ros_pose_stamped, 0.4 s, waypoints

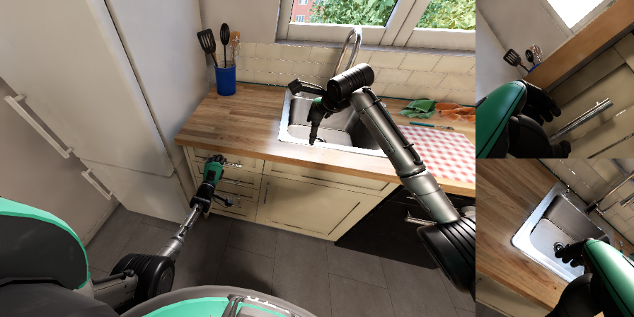R 589 -92 323, 0 0 -100, 100 0 0, 96, tips 15 -12 123, 21 106 124, 4 106 125, -13 107 122, -28 104 102. L 592 223 51, 82 0 -58, -58 1 -82, 36, tips 15 -21 125, 21 -72 125, 4 -72 125, -12 -73 122, -27 -75 109. Base. Head 14 46. Camera 86 20 678, 66 17 -73, 25 -97 0
right_pose: {position: {x: 0.5894, y: -0.0923, z: 0.3231}, orientation: {x: -0.707, y: -0.707, z: 0.001, w: 0.001}}
right_gripper: {position: 0.0960}
right_thumb: {thumb_x: 0.0149, thumb_y: -0.0120, thumb_z: 0.1231}
right_index: {index_x: 0.0211, index_y: 0.1056, index_z: 0.1242}
right_middle: {middle_x: 0.0039, middle_y: 0.1063, middle_z: 0.1253}
right_ring: {ring_x: -0.0126, ring_y: 0.1067, ring_z: 0.1216}
right_little: {little_x: -0.0282, little_y: 0.1044, little_z: 0.1022}
left_pose: {position: {x: 0.5923, y: 0.2227, z: 0.0511}, orientation: {x: -0.626, y: 0.630, z: -0.324, w: 0.325}}
left_gripper: {position: 0.0355}
left_thumb: {thumb_x: 0.0151, thumb_y: -0.0214, thumb_z: 0.1247}
left_index: {index_x: 0.0210, index_y: -0.0720, index_z: 0.1252}
left_middle: {middle_x: 0.0042, middle_y: -0.0718, middle_z: 0.1253}
left_ring: {ring_x: -0.0124, ring_y: -0.0727, ring_z: 0.1217}
left_little: {little_x: -0.0275, little_y: -0.0749, little_z: 0.1092}
base: {forward: 0.0000, left: 0.0000, turn_left: 0.000}
head: {pan: 0.251, tilt: 0.799}

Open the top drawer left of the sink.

right_pose: {position: {x: 0.5893, y: -0.0921, z: 0.3232}, orientation: {x: -0.707, y: -0.707, z: 0.001, w: 0.001}}
left_pose: {position: {x: 0.6170, y: 0.2237, z: 0.0333}, orientation: {x: -0.626, y: 0.630, z: -0.324, w: 0.325}}
left_gripper: {position: 0.0362}
left_thumb: {thumb_x: 0.0152, thumb_y: -0.0211, thumb_z: 0.1242}
left_index: {index_x: 0.0210, index_y: -0.0719, index_z: 0.1252}
left_ring: {ring_x: -0.0124, ring_y: -0.0726, ring_z: 0.1217}
left_little: {little_x: -0.0274, little_y: -0.0748, little_z: 0.1092}
